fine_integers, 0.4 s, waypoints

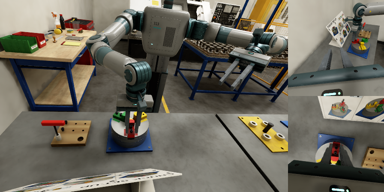R 746 -88 121, 1 0 -100, 21 -98 0, 28. L 658 247 353, 61 -57 -54, -68 -73 0, 32. Base. Camera 1147 -49 567, -83 -2 -56, -10 99 12
74641,-8778,12116,31199,3346,113,2765,65803,24729,35252,23129,-9198,12634,3248,0,0,0

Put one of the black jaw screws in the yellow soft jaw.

73455,-11993,17047,31059,4387,114,2765,65808,24729,35247,23136,-9204,12634,3248,0,-3,4
